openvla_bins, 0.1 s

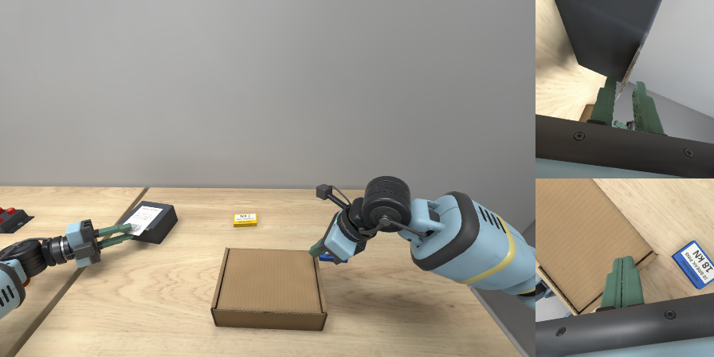R 111 167 495, -40 60 69, 52 -47 71, 0. L -405 154 620, 82 -19 55, 4 -93 -37, 20. Base. Camera 550, 0 -83 -56

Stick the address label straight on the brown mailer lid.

128 128 128 128 128 128 11 128 128 128 128 128 128 1 128 128 128
